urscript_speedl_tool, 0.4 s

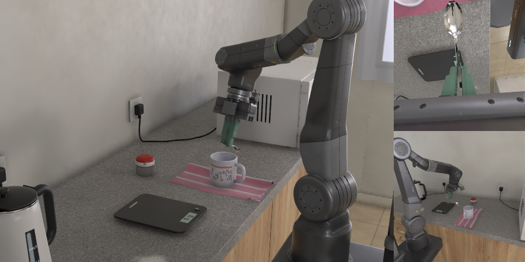R 92 535 1509, -23 94 -27, 83 4 -56, 7. Camera 730, 0 32 95, 100 -1 0

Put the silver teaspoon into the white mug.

speedl(in_tool([0.058, -0.088, -0.067, 0.06, -0.66, 0.15]), a=5)
rq_move(255)
